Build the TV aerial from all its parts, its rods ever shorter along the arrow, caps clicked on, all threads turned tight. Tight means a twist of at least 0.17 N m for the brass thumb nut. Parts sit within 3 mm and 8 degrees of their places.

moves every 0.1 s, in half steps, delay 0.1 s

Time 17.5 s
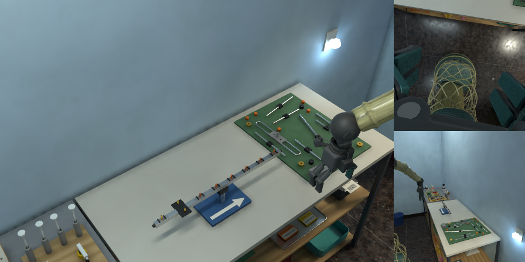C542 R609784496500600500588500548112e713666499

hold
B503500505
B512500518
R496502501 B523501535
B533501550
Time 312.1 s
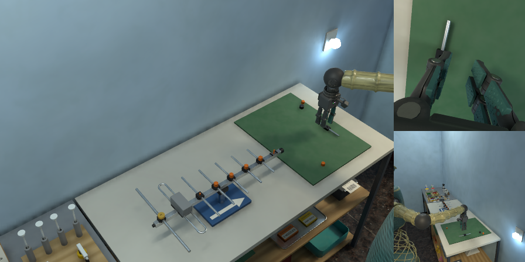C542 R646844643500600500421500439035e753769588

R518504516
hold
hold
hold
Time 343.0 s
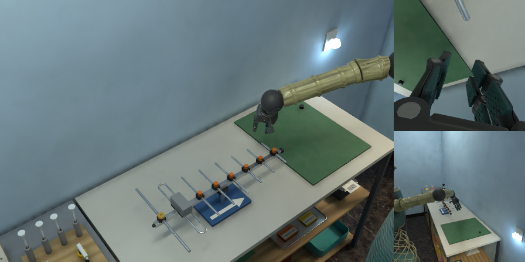C542 R570823611494589545401489509036e691739595

R565520586515494498500e563518506
R565520584513494498500e561520505
R563520583513494498500e557522504
R563520585516494496500e556520502
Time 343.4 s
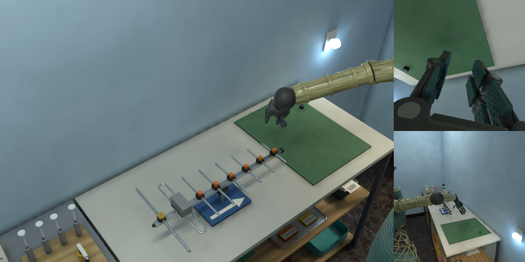C542 R584828630493584554401490503036e705743596

R565520586516494496500e554524501
R563520583513496498500e554522499
R563520583513496498500e551522498
R563520583516494496500e549524498
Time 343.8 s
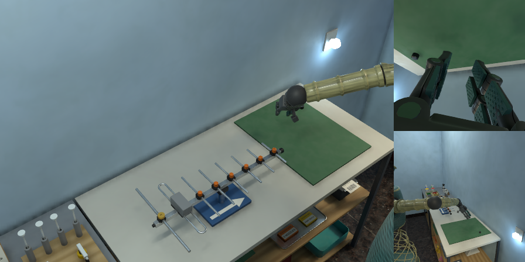C542 R598833649493578562400492498036e717748596

R565518586516494496500e547526497
R565518584514494496500e545526496
R565520584514496496500e538524497
R561520582516496496500e532522497
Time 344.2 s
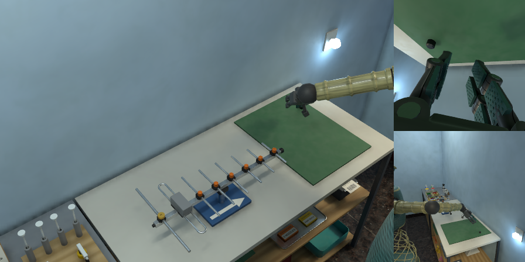C542 R613837669492572569400496492036e726754596

R559520578514494496500e530522496
R549514562511496497500
R531506542509498498500
R513502518
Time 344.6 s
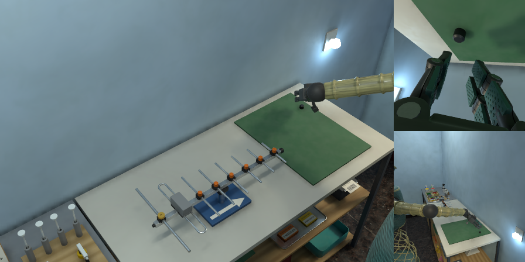C542 R625842685492565575401500489036e731757595

R503498503
hold
hold
hold
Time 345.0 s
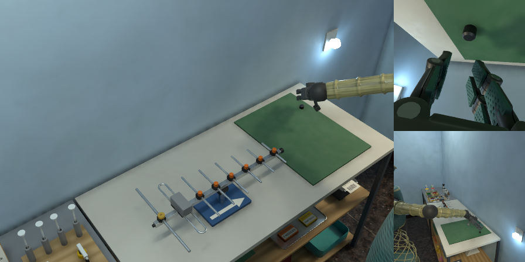C542 R626842686491564576401500489036e731757595

hold
R499516498
R500530494
R499536496
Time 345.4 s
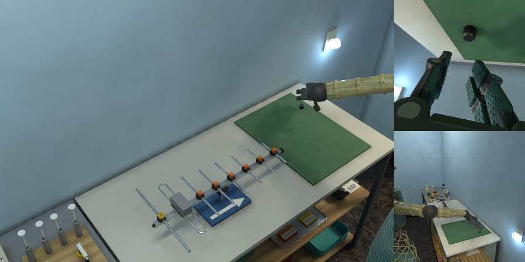C542 R626844686492564576401500489036e730758595

R499534498
R499532498e493516504
R499528496
R501514498
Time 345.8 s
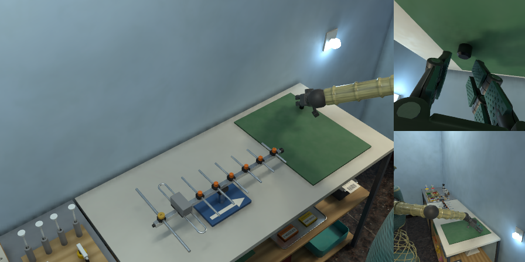C542 R626852685492565576401500489036e728761596

hold
hold
R501498498500500500464
hold
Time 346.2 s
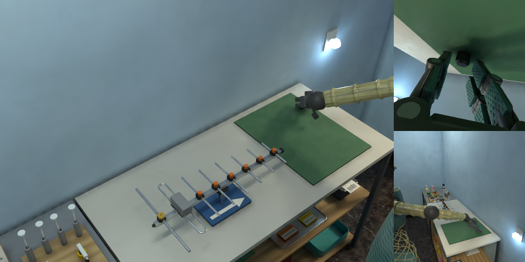C542 R626853685491564576401500489036e728761596

hold
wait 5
R499498498
hold
hold
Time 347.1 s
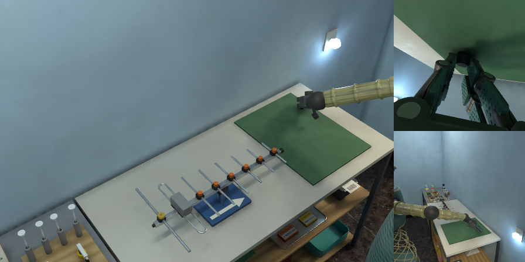C542 R626853685491565576401500489020e728761596

hold
R497476497
R492454491501500498500
R474444476502498492500
R450446458503498482500e459468505
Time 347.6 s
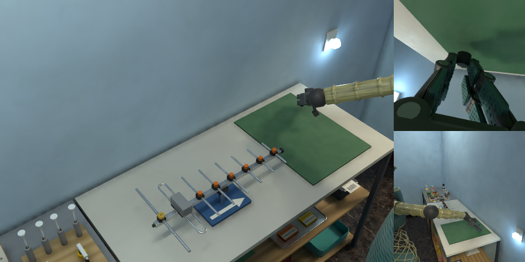C542 R624846683492564576401502488020e728757596

R431448444503498468500e427456508
R423452436502496457500e398446508
R420450433501496452500e380440503
R422450431502496451500e374444497
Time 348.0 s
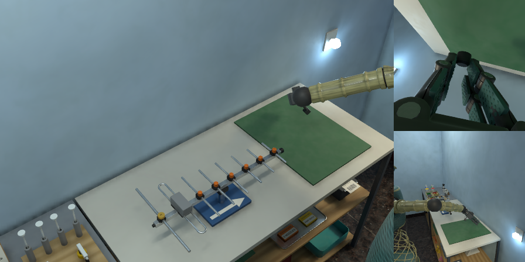C542 R608835670508562578406530485020e709746597

R423454434498496449500e372448490
R422456433496496451500e370452483
R420452433495498453500e368452474
R420452431493498452500e370460468
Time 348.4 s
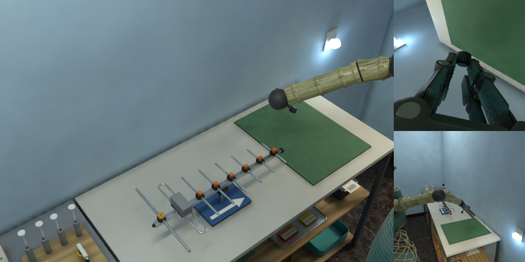C542 R592825656527557577424562481020e681735593

R420452433491498452500e373468463
R422454433489500453500e376478460
R422456433486500454500e380484455
R420458431484500454500e381492451
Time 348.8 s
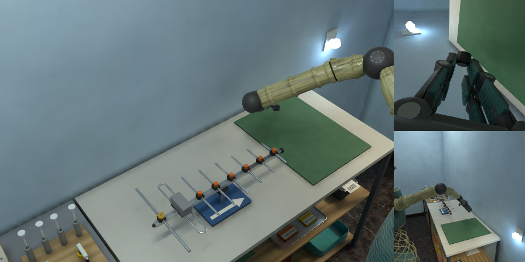C542 R574815641546550574451583474020e654730584

R420460431484502454500e382500447
R420464431484502456500e385508444
R420470431481502457500e390518441
R423476434481504459500e395524438
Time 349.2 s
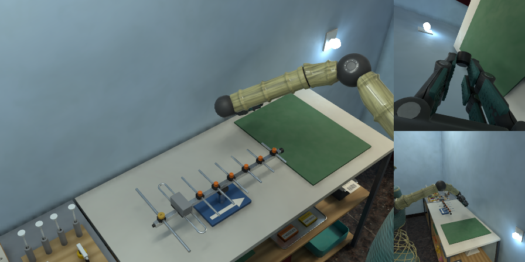C542 R557807626562541567481591463020e629732572

R438484447484504468500e409516440
R457494462490502478500e431504444
R478496481495500490500
hold
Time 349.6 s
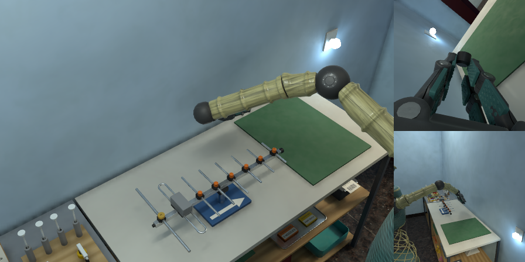C542 R547805617570534562496589455020e614734561

hold
hold
hold
hold
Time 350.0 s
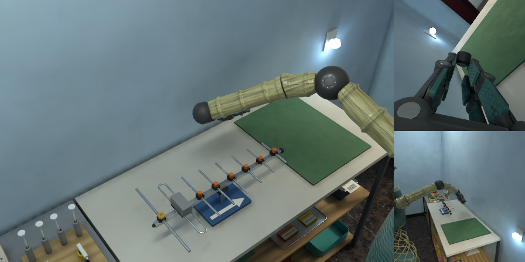C542 R547805617570535562496589455020e614734561

hold
B500500503
B500500512
B500500525
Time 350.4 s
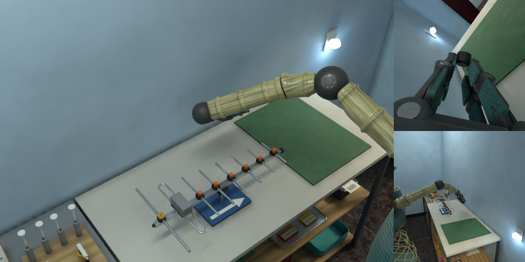C542 R544805616569535563496589455020e612734561

R495498494 B500500537
B500500547
R497500497 B500500555
R499500498 B500500562
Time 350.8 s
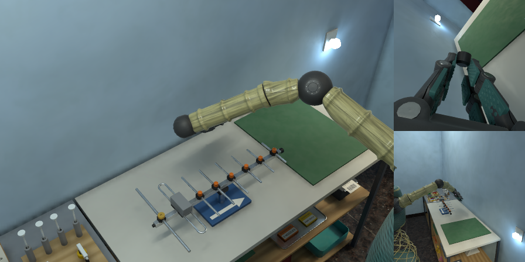C542 R517805595560535572503589455020e592734550

B500500569
R499498498 B500500574
B500500576
R499498498500498500500 B500500576
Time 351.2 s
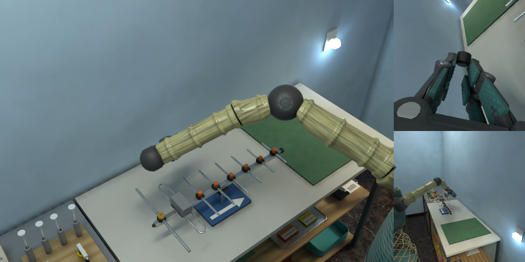C542 R482805556542535584513589456020e565734529

B500500575
B500500572
B500500566
B501500560
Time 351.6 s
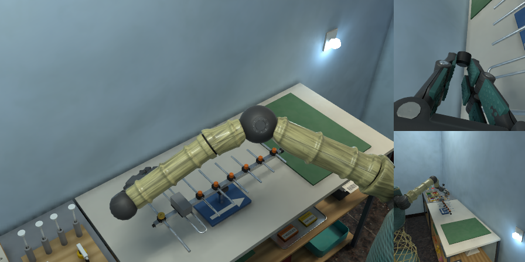C542 R456805510522535591522589460020e543734502

R503500503 B501500552
B500500543
B500500532
R503498503 B500500520
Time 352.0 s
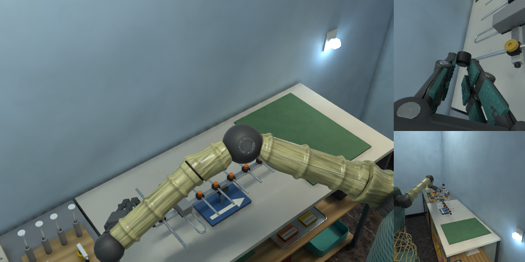C542 R445805480510535593527589464020e533733484

B500500509
R500500506500502500500
hold
hold
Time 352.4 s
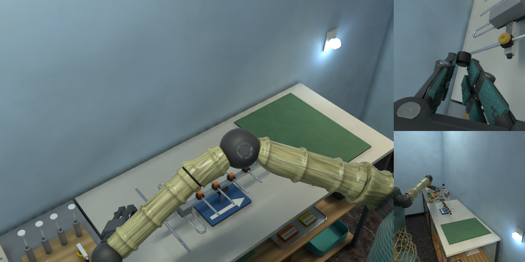C542 R444805477509535593528589464020e532734482

hold
R505520504e500498492
R510546507e499500481
R510574507e497506462
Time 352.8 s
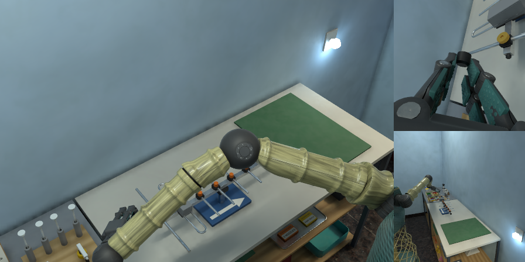C542 R446810479509535593528589464020e532734480

R509592505e494514442
R507600504e491526439
R505598504e487542459
R503580503
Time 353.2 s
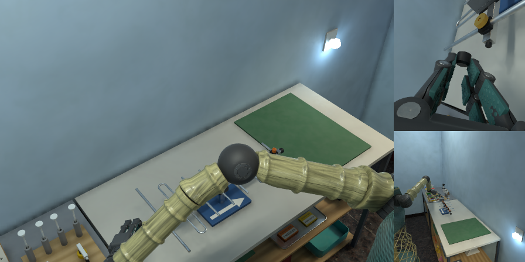C542 R447831480509534594528589465020e530740468

R502554501
R502524499
R501506496
hold
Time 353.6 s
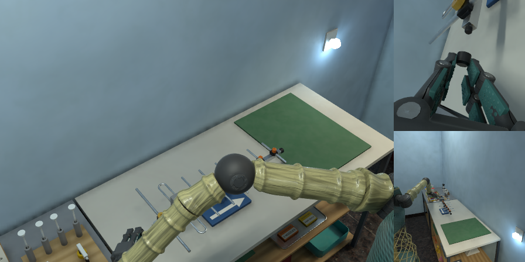C542 R448839480509535593528589464020e528745467

hold
hold
hold
R518492509
R534488518
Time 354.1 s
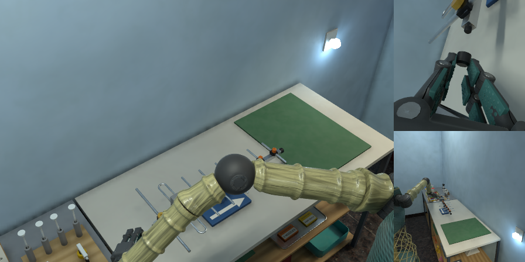C542 R448839480509535593528589464020e529743468

R536488519500498500500
R527494514e506476521
R518498511e503488518
R514500510e502492513
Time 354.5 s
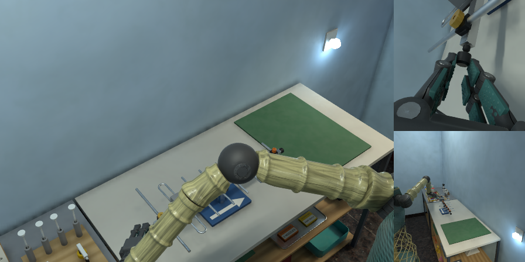C542 R455837484508535593528589465020e530737472

R516500515
R517500520
R513502514
hold
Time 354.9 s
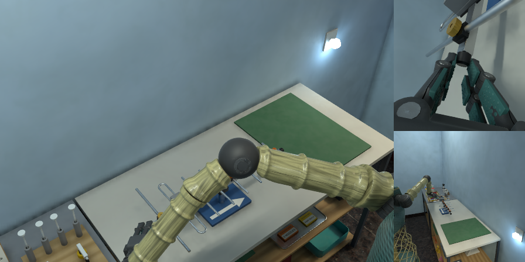C542 R457837485507535593528589465020e531734474

R508500509
R505500506
R505500506
R503500505
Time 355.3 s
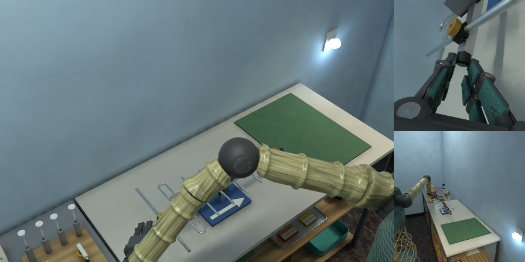C542 R457837485508535593528589464020e531735474

hold
hold
R502498501
R499498498
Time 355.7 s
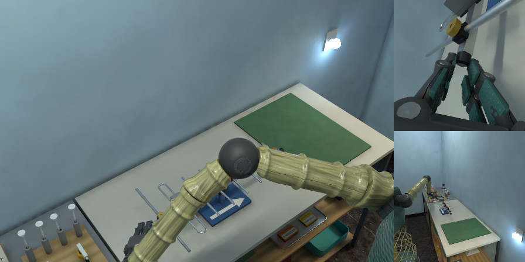C542 R457837486508535593528589464020e531735474

hold
R499498498
R499498498
hold
R497498497500500500515
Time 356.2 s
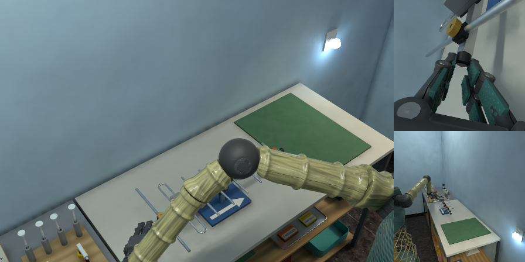C542 R457837486508535593528589464020e531735473

hold
hold
R502500501
R500498500500502500525
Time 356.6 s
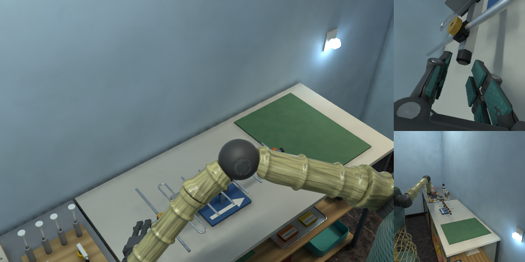C542 R457837485508535593528589464035e531735473

R486492490
R473480478
R470448475e504490487
R476418481e510468493
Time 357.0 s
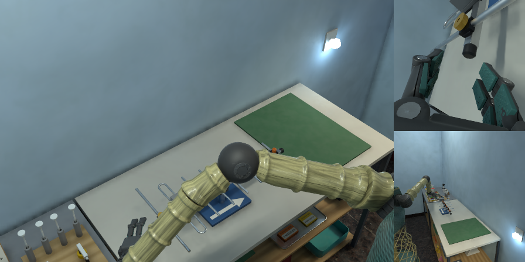C542 R452831481509535593528589464060e531736470

R488400490e519448499
R497396495e524438503
R501396498e531430488
R501402498e533432472
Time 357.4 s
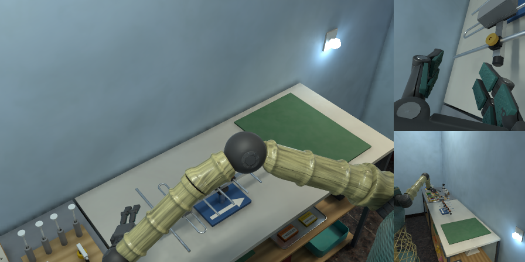C542 R450809480509535593528589464060e536722469

R501422496e526450481
R501446498e516470496
R499476502
R499494502
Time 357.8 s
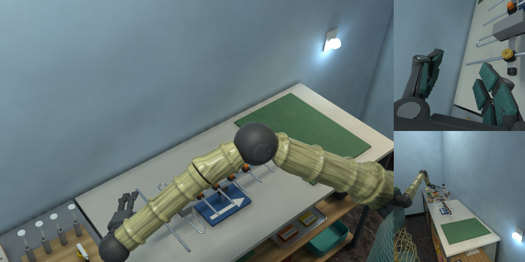C542 R450796480509535593528589464060e540714467

R500500500
hold
hold
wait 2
R501502498
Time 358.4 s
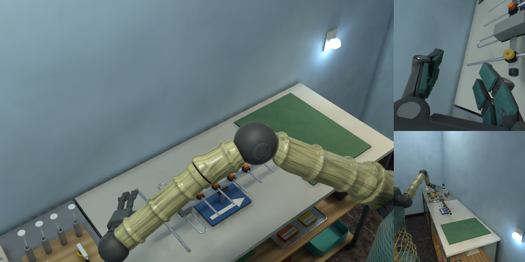C542 R450796480509535593528589464060e540714467

hold
hold
hold
hold
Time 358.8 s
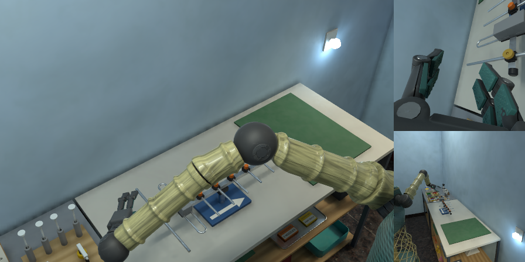C542 R450797480509535593528589464060e540715467

hold
hold
hold
hold
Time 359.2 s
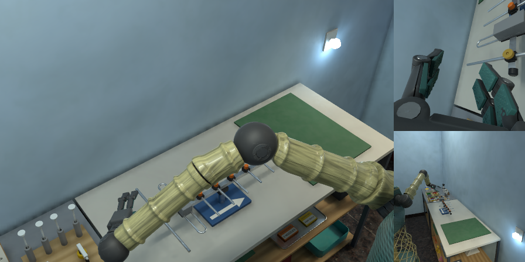C542 R450797480509535593528589464060e540715467

hold
hold
hold
hold
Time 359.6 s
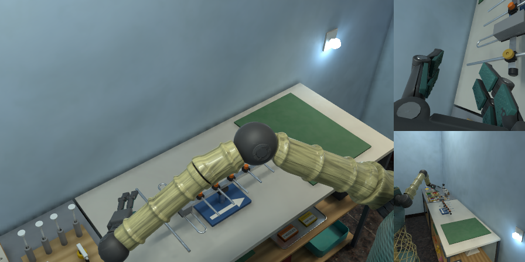C542 R450797480509535593528589464060e540715467

done
